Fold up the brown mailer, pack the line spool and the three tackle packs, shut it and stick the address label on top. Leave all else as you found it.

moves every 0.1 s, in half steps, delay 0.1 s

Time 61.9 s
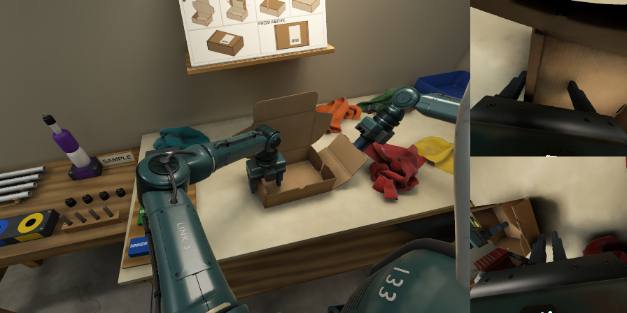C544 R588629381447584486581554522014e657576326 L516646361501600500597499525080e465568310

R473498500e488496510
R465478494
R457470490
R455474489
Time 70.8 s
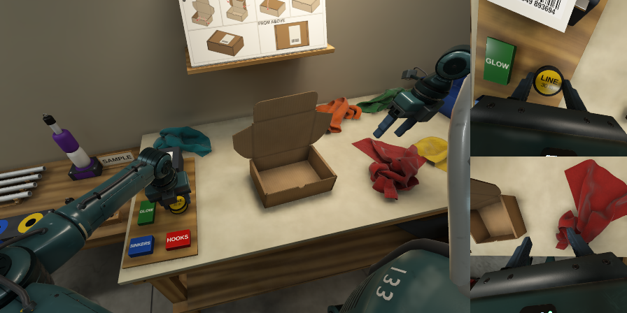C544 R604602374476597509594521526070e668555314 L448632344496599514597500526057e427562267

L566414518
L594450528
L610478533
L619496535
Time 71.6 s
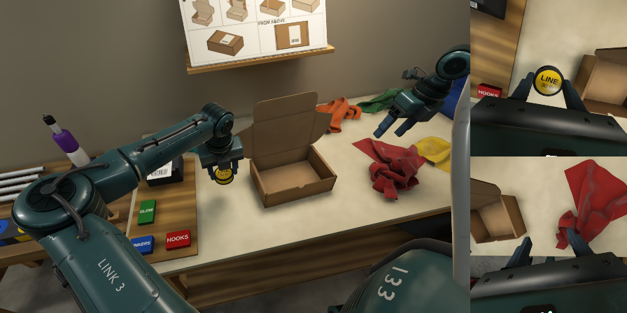C544 R604602374476597509594521526070e668555314 L491619357496599513597501525057e444555293

L619498535e584492571
L619500535e589498565
L617500535499500498500e593498558
L619500535
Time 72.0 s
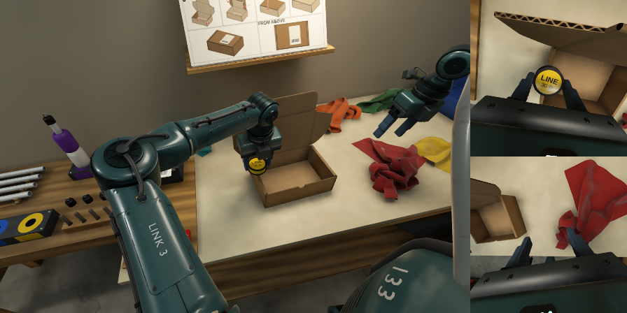C544 R604602374476597509594521526070e668555314 L516619365496599513597501525057e463554307

L617498535
L617504535
L610512533
L585540526
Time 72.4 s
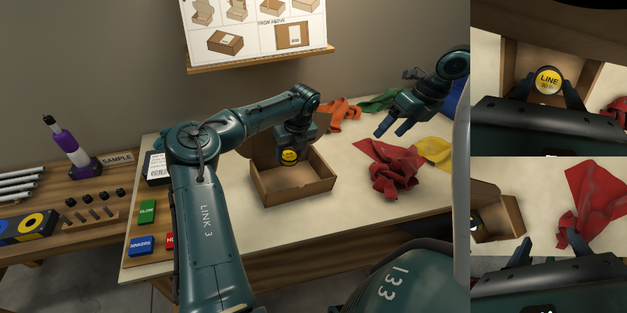C544 R604602374476597509594521526070e668555314 L540620372496599513597501525057e486557316

L553570517e563538514
L524590509
L507590504
L499572502
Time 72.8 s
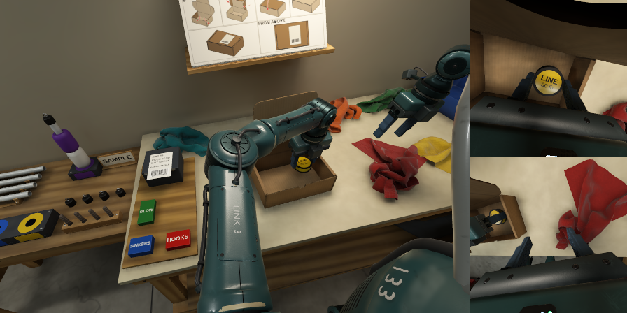C544 R604602374476597509594521526070e668555314 L548637375496599513597500525057e495567318

L498550501
L498524501
hold
hold
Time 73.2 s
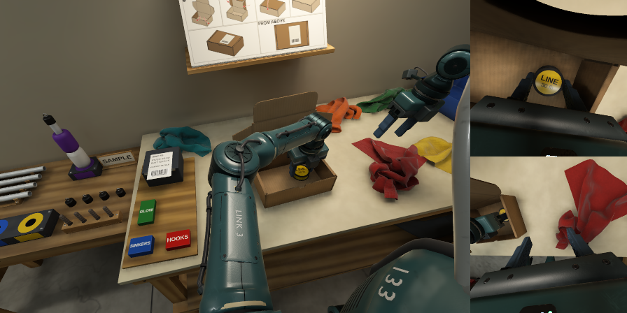C544 R604602374476597509594521526070e668555314 L548643375496599514597500525057e496570318

hold
L500500500
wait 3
L500500500500500500519
hold
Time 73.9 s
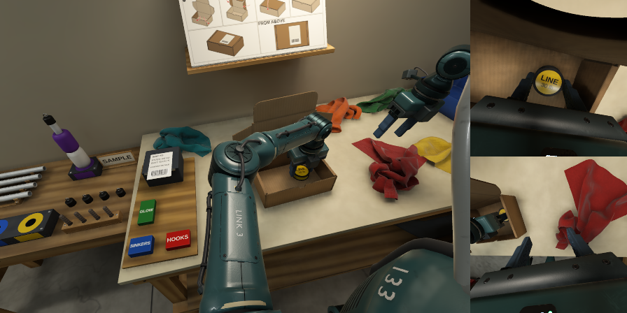C544 R604602374476597509594521526070e668555314 L548643375496599514597500525061e496570318

hold
hold
L498482501
L498434499
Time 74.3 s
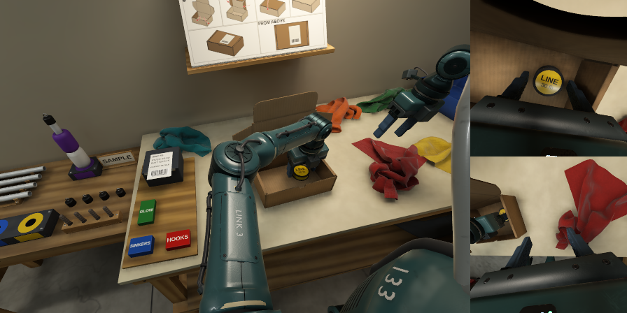C544 R604602374476597509594521526070e668555314 L548642375496599514597500525076e495570318

L488396495
L462392486e453436491
L430420477e423442481
L399460470500502500500
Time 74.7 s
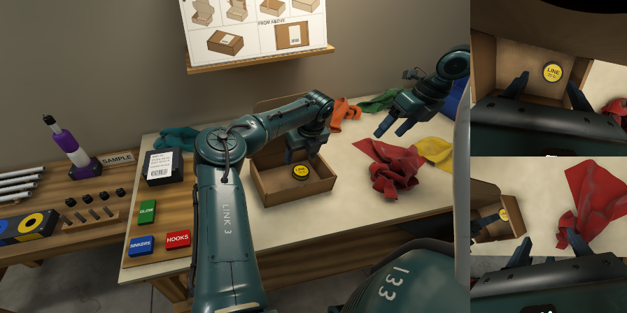C544 R604602374476597509594521526070e668555314 L540622372496599514597500525076e485558316

L381490465498504501500
L374502463498504501500
L374502463e389490444
L374500463500502500500
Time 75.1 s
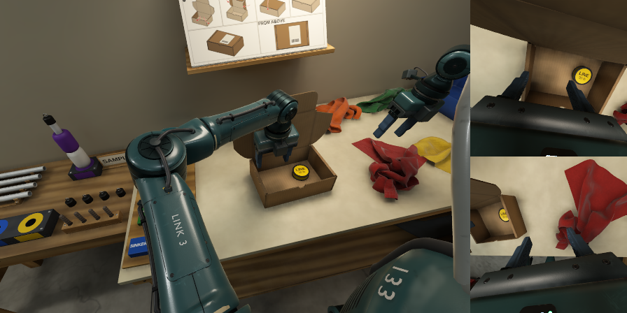C544 R604602374476597509594521526070e668555314 L514621365497599514597500523076e461556307

L374500463
L371502462499504502500
L373502461e420506424
L374500463500504500500e427504418
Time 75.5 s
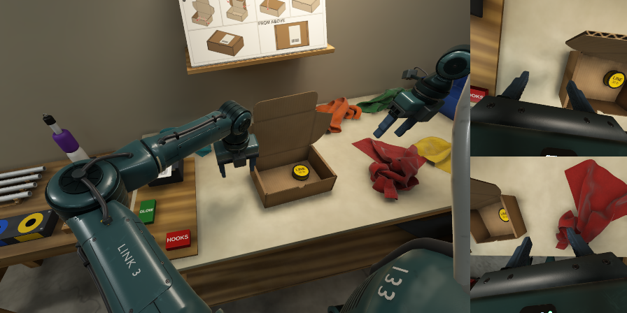C544 R604602374476597509594521526070e668555314 L488621356497599514598500520076e442557291

L374500463e435508415
L376500462500502500500e446510420
L376502462499502502500
L374500463
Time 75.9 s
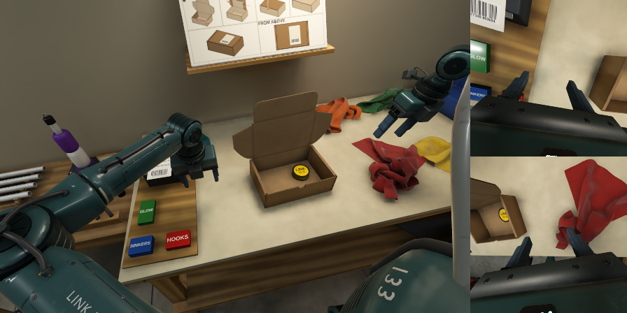C544 R604602374476597509594521526070e668555314 L462621348497599514598500518076e430559274

L374500463500502500500
L376502462500504500500
L383510465
L390526469501502502500e487510452
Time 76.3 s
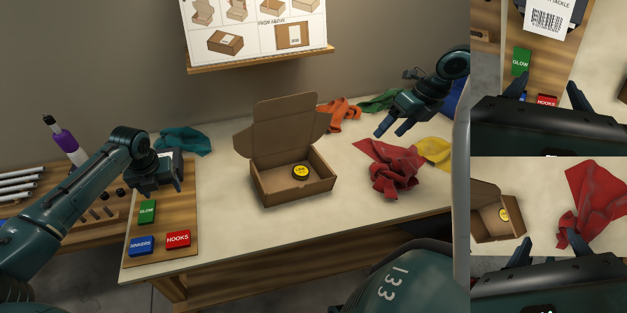C544 R604602374476597509594521526070e668555314 L436621340498599514599500516076e424563259

L413548474501502502500
L450574486
L480580496
L496550499
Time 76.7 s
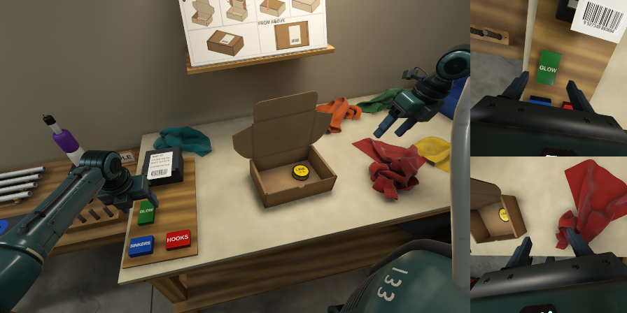C544 R604602374476597509594521526070e668555314 L424635337498599514599500515076e423566255

hold
hold
hold
hold
hold
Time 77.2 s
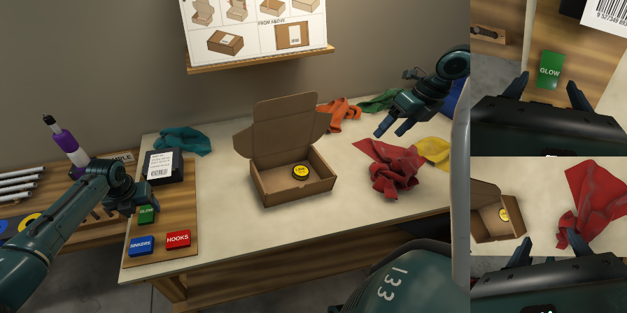C544 R604602374476597509594521526070e668555314 L424637337497599514599500515076e423567255

L501498502
hold
L501500502
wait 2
L500518500500500500462
L500534500
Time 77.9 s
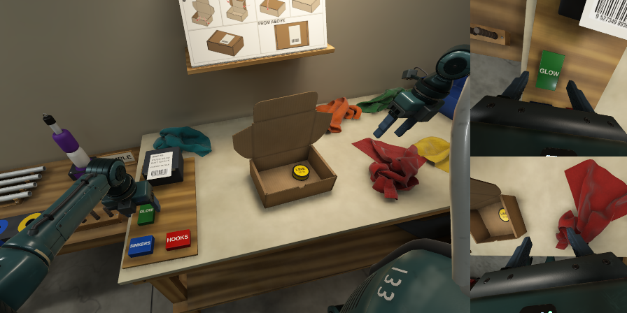C544 R604602374476597509594521526070e668555314 L424637337497599514599500515076e423567256

L500528500
L498510501
hold
hold
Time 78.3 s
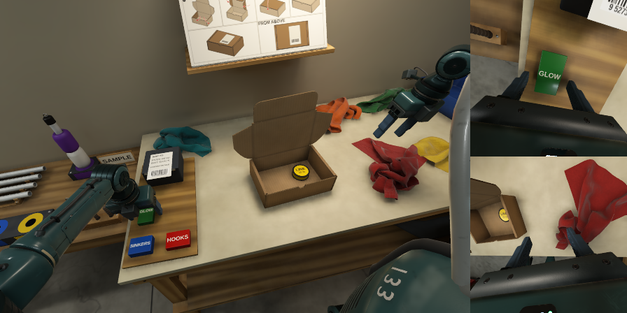C544 R604602374476597509594521526070e668555314 L424641337498599514599500515067e423568256

hold
hold
hold
hold
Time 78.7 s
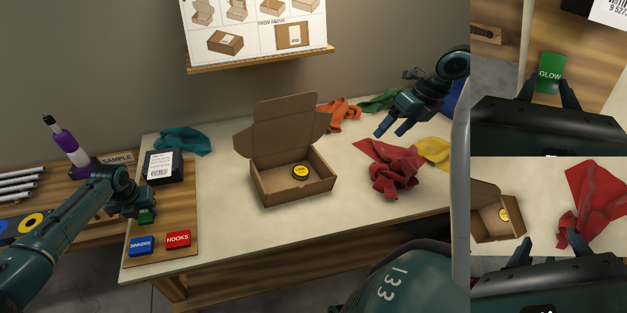C544 R604602374476597509594521526070e668555314 L424641337498599514599500515043e423568256

hold
L502448499
L509400502
L538390509
L570416518498498501500e508468525
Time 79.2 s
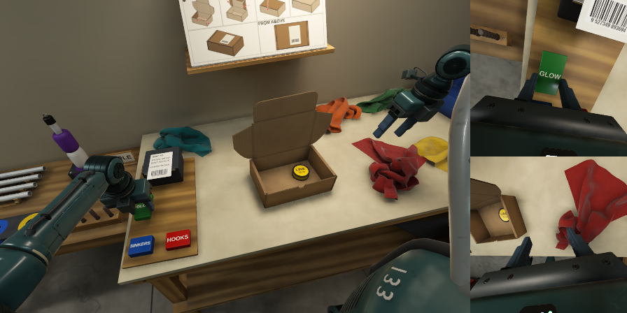C544 R604602374476597509594521526070e668555314 L425628337497599514599500516043e423565255

L597452529e513468542
L613478535499496498500
L620496537499496498500
L622500538
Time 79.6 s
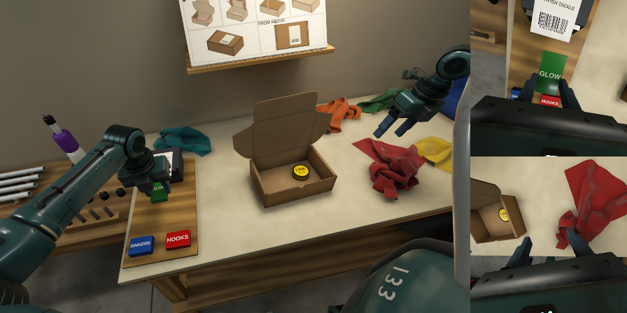C544 R604602374476597509594521526070e668555314 L446619344497599514598501518043e427560266

L622502538500498500500
L624500536500496500500e542482577
L622498536e548480575
L620498537501496498500e557484579
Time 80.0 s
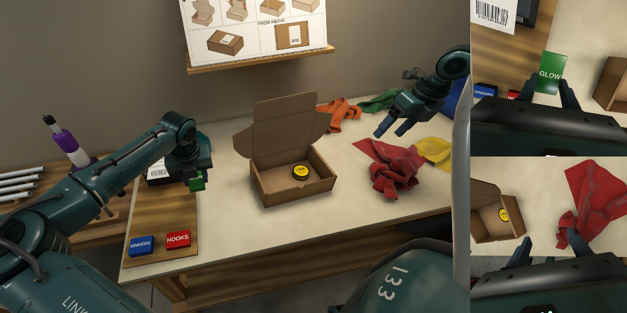C544 R604602374476597509594521526070e668555314 L471619352496599513598501520043e436557283

L620500537e563490577
L622500536500498500500e571490575
L620500537500498500500e581492574
L620500537500496500500
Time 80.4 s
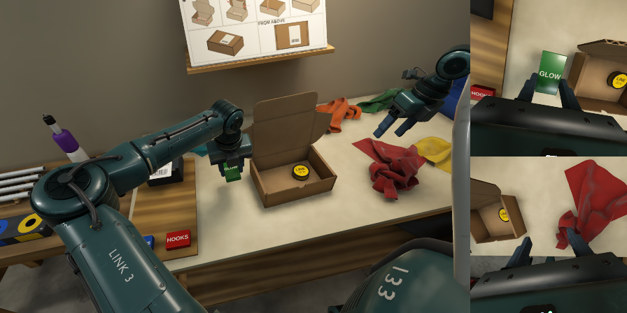C544 R604602374476597509594521526070e668555314 L497619359496599513598501522043e451554299

L619502535
L615510534502496499500
L592538527
L560570519e555536531
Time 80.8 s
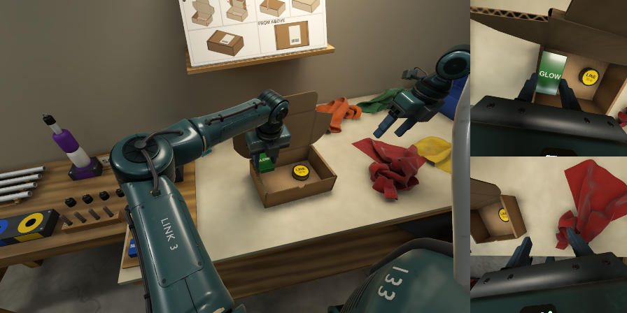C544 R604602374476597509594521526070e668555314 L521621367496599513597501525043e469557311

L526590511499500498500e531540518
L508592506
L499574502
L499550498
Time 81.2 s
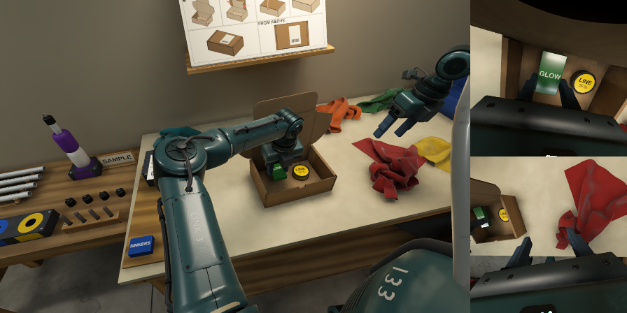C544 R604602374476597509594521526070e668555314 L526639369496599513597500525043e474566314

L500524500
hold
hold
hold
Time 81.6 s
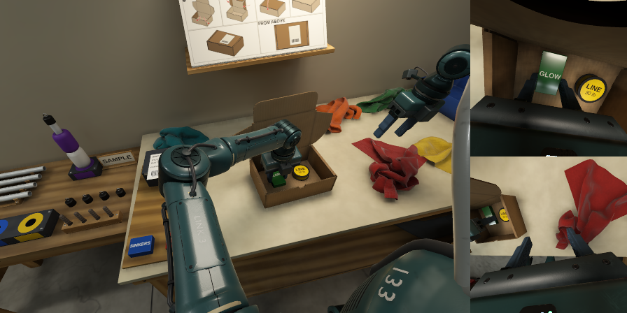C544 R604602374476597509594521526070e668555314 L527643369496599513597500525043e474567314

L500500500
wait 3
L500500500500500500540
L500500500500500500540
L500500500500500500540
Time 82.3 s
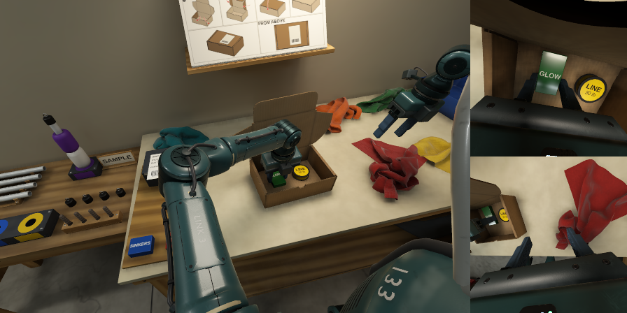C544 R604602374476597509594521526070e668555314 L527643369496599513597500525053e474567314

L500500500500500500533
hold
hold
hold
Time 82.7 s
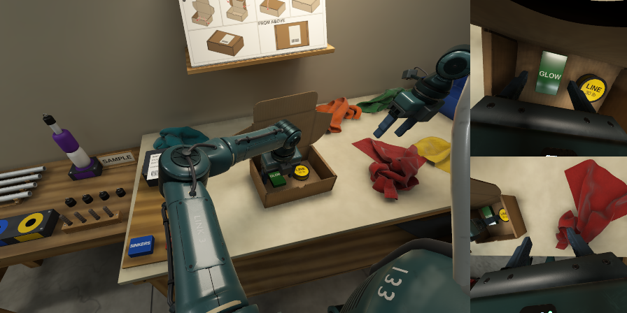C544 R604602374476597509594521526070e668555314 L527643369497599513597500525089e474567314

hold
L500480500
L500432500
L489396493
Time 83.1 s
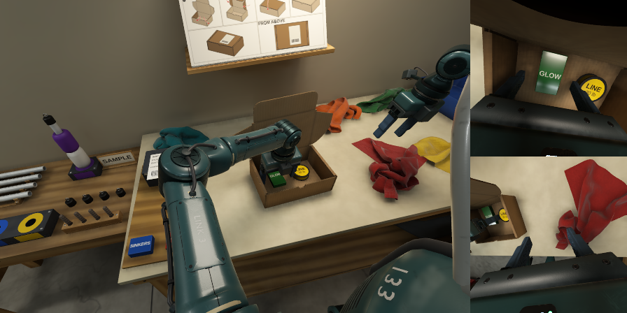C544 R604602374476597509594521526070e668555314 L527640369496599513597500525090e473565313

L465394475498502501500e457442475
L436422455496502499500e431448460
L411460439496502499500
L395492429494504500500
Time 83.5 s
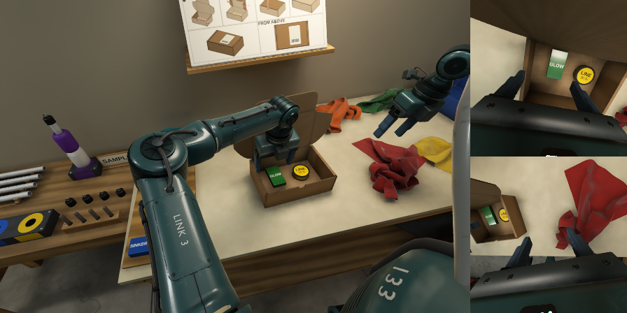C544 R604602374476597509594521526070e668555314 L517620362497599512597500524090e460555306

L389504425494504500500
L389502423494504500500
L389502423494504500500e413502407
L387502424491504498500e422506400
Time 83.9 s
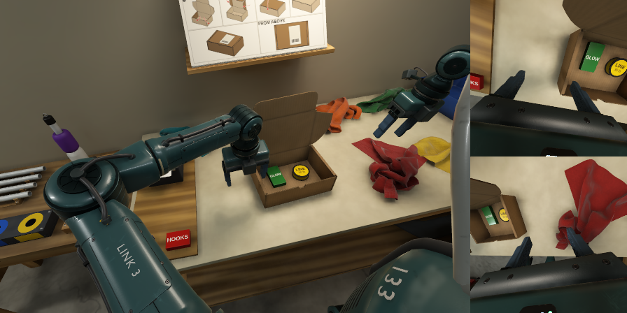C544 R604602374476597509594521526070e668555314 L495620347498600509598500521090e440556288

L387504424491504498500e431514398
L387504424494504500500e437522389
L389506423494504500500e450520390
L394512428494504500500
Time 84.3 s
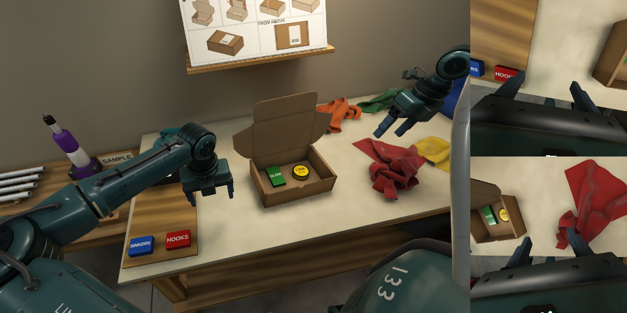C544 R604602374476597509594521526070e668555314 L472621330499600504598500518090e426559265

L402526433494504500500
L421550447494504500500
L455578470
L483580491
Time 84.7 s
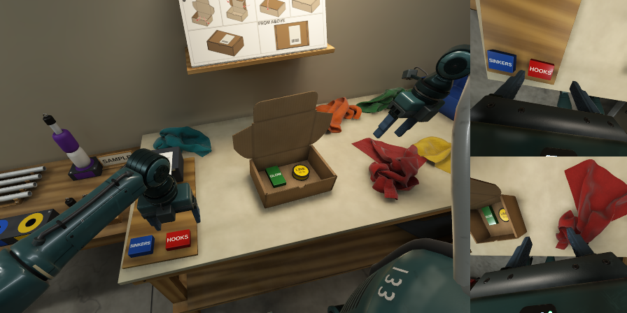C544 R604602374476597509594521526070e668555314 L454628318500600500599500516090e422566249

L495550497
L498514501
hold
hold
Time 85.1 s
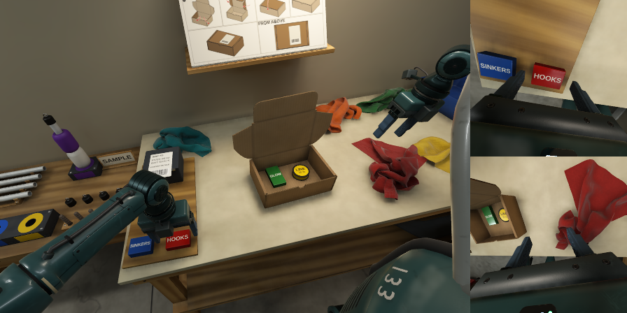C544 R604602374476597509594521526070e668555314 L452637317500600500599500515090e422567250

L498518501500500500466
L494534500
L494528500
L498510501
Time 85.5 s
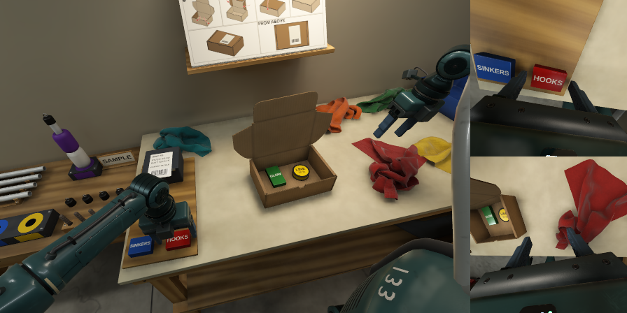C544 R604602374476597509594521526070e668555314 L452641317500600500599500515074e422568250

hold
hold
hold
hold
hold
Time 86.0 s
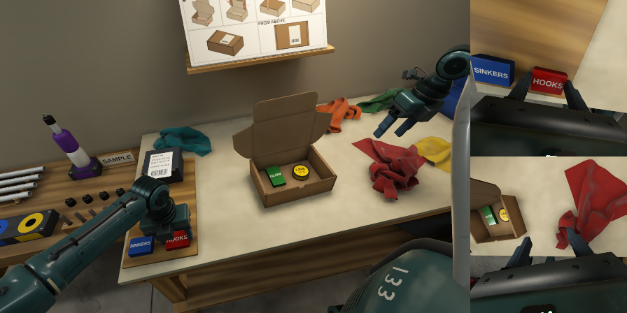C544 R604602374476597509594521526070e668555314 L452641317500600500599500515063e422568250

hold
L499502498
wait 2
L502448499
L509398502e502472493
L539388517500498500500e504466522
L574412536e512462559
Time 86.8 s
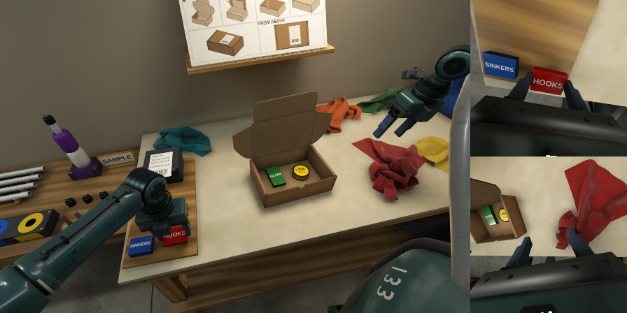C544 R604602374476597509594521526070e668555314 L453628317500600500599500516063e423564250

L601452551498496501500
L614480557500496500500
L620496558502496499500
L620498558501496498500e556478608
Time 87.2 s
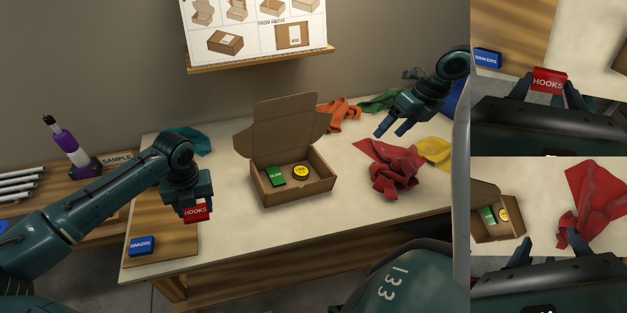C544 R604602374476597509594521526070e668555314 L474619328499600500598501518063e430558272

L618500558499496498500e565478604
L621500560500496500500e577480602
L622500557502496499500e585490595
L620498558502496499500e591496587
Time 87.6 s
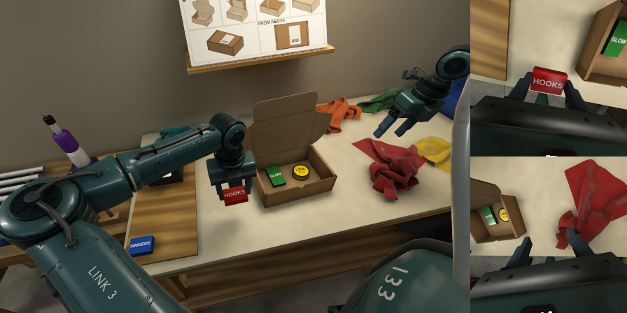C544 R604602374476597509594521526070e668555314 L499619340499600499598501521063e445554294

L618500558499496498500e597496577
L616506557499496498500
L594534547502496499500
L569564535
